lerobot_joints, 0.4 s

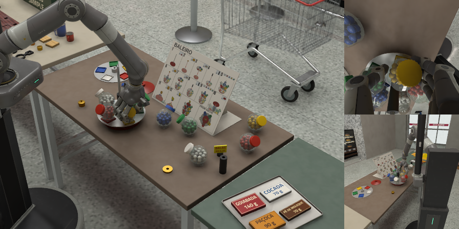R joints -31 53 0 94 3 51 120, 488 324 98, -24 7 -97, -41 -91 3, 70, tips 0 -45 176, 30 31 176, 0 48 178, -30 48 178. Torso joints 891. Base. Camera 1481 -1408 1493, -33 75 -58, 92 40 -1
{"j1.pos": -31.5, "j2.pos": 53.4, "j3.pos": 0.0, "j4.pos": 93.9, "j5.pos": 2.6, "j6.pos": 50.6, "j7.pos": 120.2, "grip.pos": 46, "thumb_x.pos": 0.0, "thumb_y.pos": -45.3, "thumb_z.pos": 175.8, "index_x.pos": 30.3, "index_y.pos": 30.6, "index_z.pos": 176.2, "middle_x.pos": 0.0, "middle_y.pos": 47.8, "middle_z.pos": 178.4, "ring_x.pos": -30.3, "ring_y.pos": 47.6, "ring_z.pos": 178.5, "t1.pos": 891.3, "forward.pos": 0.0, "left.pos": 0.0, "turn_left.pos": 0.0}

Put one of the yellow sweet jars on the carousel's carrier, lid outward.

{"j1.pos": -31.5, "j2.pos": 53.4, "j3.pos": 0.0, "j4.pos": 93.9, "j5.pos": 2.5, "j6.pos": 50.8, "j7.pos": 120.1, "grip.pos": 58, "thumb_x.pos": 0.0, "thumb_y.pos": -56.7, "thumb_z.pos": 175.8, "index_x.pos": 30.3, "index_y.pos": 51.8, "index_z.pos": 178.4, "middle_x.pos": 0.0, "middle_y.pos": 56.2, "middle_z.pos": 178.4, "ring_x.pos": -30.3, "ring_y.pos": 56.6, "ring_z.pos": 178.5, "t1.pos": 891.3, "forward.pos": 0.0, "left.pos": 0.0, "turn_left.pos": 0.0}
